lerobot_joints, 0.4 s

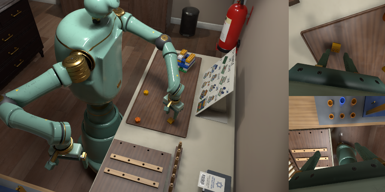R joints 106 131 -95 124 -134 118 -147, 158 -563 225, 0 0 -100, -99 -17 0, 110. L joints 85 -6 -109 60 112 -83 153, 484 -56 65, 0 2 -100, -87 49 0, 44. Torso joints 362. Base. Camera 546 -927 1091, -18 68 -72, 96 28 2
{"right_j1.pos": 106.2, "right_j2.pos": 131.2, "right_j3.pos": -95.2, "right_j4.pos": 123.6, "right_j5.pos": -134.0, "right_j6.pos": 117.8, "right_j7.pos": -147.1, "right_grip.pos": 100, "left_j1.pos": 85.0, "left_j2.pos": -6.1, "left_j3.pos": -108.8, "left_j4.pos": 60.3, "left_j5.pos": 112.5, "left_j6.pos": -83.2, "left_j7.pos": 153.3, "left_grip.pos": 40, "t1.pos": 361.8, "forward.pos": 0.0, "left.pos": 0.0, "turn_left.pos": 0.0}

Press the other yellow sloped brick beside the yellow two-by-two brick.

{"right_j1.pos": 106.2, "right_j2.pos": 131.2, "right_j3.pos": -95.3, "right_j4.pos": 123.5, "right_j5.pos": -134.0, "right_j6.pos": 117.8, "right_j7.pos": -147.1, "right_grip.pos": 100, "left_j1.pos": 83.8, "left_j2.pos": -7.8, "left_j3.pos": -108.8, "left_j4.pos": 57.6, "left_j5.pos": 111.6, "left_j6.pos": -82.7, "left_j7.pos": 152.0, "left_grip.pos": 40, "t1.pos": 361.8, "forward.pos": 0.0, "left.pos": 0.0, "turn_left.pos": 0.0}
